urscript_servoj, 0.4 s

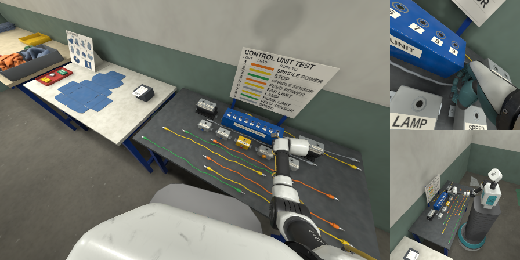R joints 21 14 66 -2 -53 25, 548 -391 17, 0 0 -100, 90 -43 0, 0, tips 18 35 107, 20 50 108, 6 44 66, -10 41 58, -21 41 53. Torso joints 438. Base. Head 15 54. Camera 63 14 731, 56 15 -81, 25 -97 0
servoj([0.3646, 0.2434, 1.1514, -0.0362, -0.9271, 0.4390])
rq_move(255)
set_thumb([0.018, 0.035, 0.107])
set_index([0.020, 0.050, 0.108])
set_middle([0.006, 0.044, 0.066])
set_ring([-0.010, 0.041, 0.058])
set_little([-0.021, 0.041, 0.053])
set_torso([0.438])
set_base([0.000, 0.000, 0.0000])
set_head([0.2534, 0.9459])

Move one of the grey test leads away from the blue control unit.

servoj([0.3596, 0.2522, 1.2249, -0.0237, -0.9958, 0.4330])
set_thumb([0.018, 0.039, 0.104])
set_index([0.020, 0.046, 0.106])
set_middle([0.006, 0.045, 0.064])
set_ring([-0.011, 0.042, 0.057])
set_base([0.000, 0.000, -0.0001])
